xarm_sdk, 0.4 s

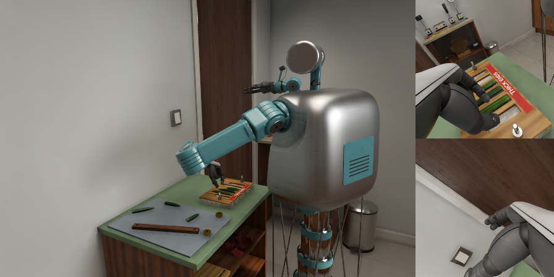R 463 -28 507, 37 93 -3, 90 -37 -23, 96, tips 15 -12 123, 21 106 124, 4 106 125. L 350 249 92, -31 -13 -94, -37 93 -1, 13, tips 15 -27 124, 16 -67 125, 6 -43 74. Base. Camera -719 957 615, 83 -51 -23, -53 -85 -4
right.set_servo_cartesian([463.0, -28.0, 507.1, -98.3, -76.7, -13.9])
right.set_gripper_position(850)
right.move_thumb(15.0, -12.0, 123.1)
right.move_index(21.2, 105.6, 124.3)
right.move_middle(4.0, 106.3, 125.3)
left.set_servo_cartesian([350.5, 248.8, 92.4, -179.4, -19.8, -158.7])
left.set_gripper_position(118)
left.move_thumb(15.3, -27.0, 124.0)
left.move_index(15.8, -67.2, 125.2)
left.move_middle(6.1, -43.4, 73.8)
base.move(0.0, 0.0, 0.0)

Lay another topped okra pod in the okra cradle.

right.set_servo_cartesian([463.4, -28.2, 506.8, -98.4, -76.7, -13.9])
left.set_servo_cartesian([334.0, 289.1, 96.9, -179.3, -20.0, -176.0])
left.set_gripper_position(133)
left.move_thumb(15.4, -26.2, 124.0)
left.move_index(15.7, -68.0, 125.3)
left.move_middle(6.0, -43.4, 73.3)
base.move(-0.2, -0.1, 0.0)
